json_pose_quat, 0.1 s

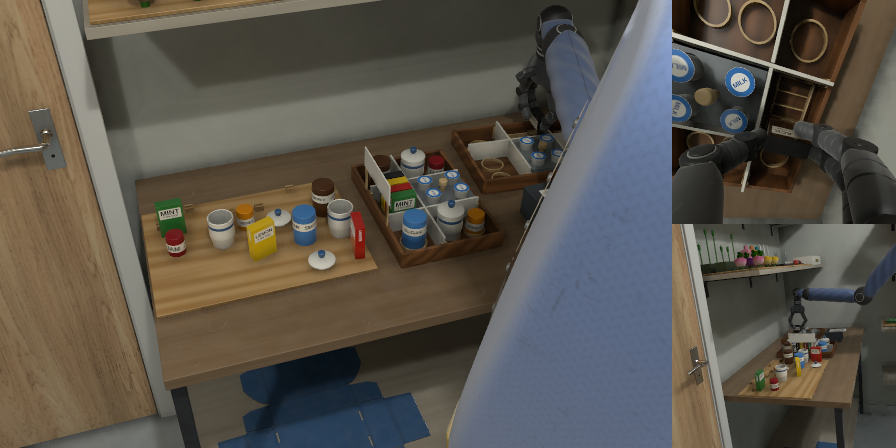R 553 -1037 91, 4 -12 -99, 86 -49 10, 40, tips 0 -32 177, 15 22 176, -15 38 179. Base. Camera 2 521 1021, 48 -62 -63, -80 -60 -2
{"arm": {"position": [0.553, -1.037, 0.091], "rotation": [0.063, 0.864, 0.499, -0.011], "gripper": 0.040, "thumb": [0.000, -0.032, 0.177], "index": [0.015, 0.022, 0.176], "middle": [-0.015, 0.038, 0.179]}, "base": [0.000, 0.000, 0.000]}

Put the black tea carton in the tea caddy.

{"arm": {"position": [0.552, -1.043, 0.090], "rotation": [0.041, 0.866, 0.499, 0.010], "gripper": 0.025, "thumb": [0.000, -0.022, 0.174], "index": [0.015, 0.021, 0.176], "middle": [-0.015, 0.021, 0.175]}}
